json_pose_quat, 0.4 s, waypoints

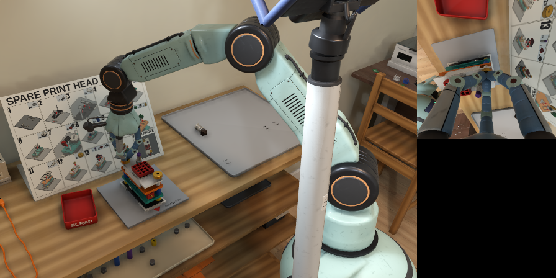R 475 304 124, 1 0 -100, 72 -69 0, 3, tips 0 -10 147, 9 4 147, -9 5 147. Base. Camera -354 725 826, 61 -54 -57, -63 -77 6
{"arm": {"position": [0.475, 0.304, 0.124], "rotation": [0.001, 0.919, 0.393, 0.003], "gripper": 0.003, "thumb": [0.000, -0.010, 0.147], "index": [0.009, 0.004, 0.147], "middle": [-0.009, 0.005, 0.147]}, "base": [0.000, 0.000, 0.000]}

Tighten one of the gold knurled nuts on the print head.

{"arm": {"position": [0.475, 0.302, 0.120], "rotation": [0.000, 0.922, 0.387, 0.000], "gripper": 0.005, "index": [0.007, 0.006, 0.147]}}
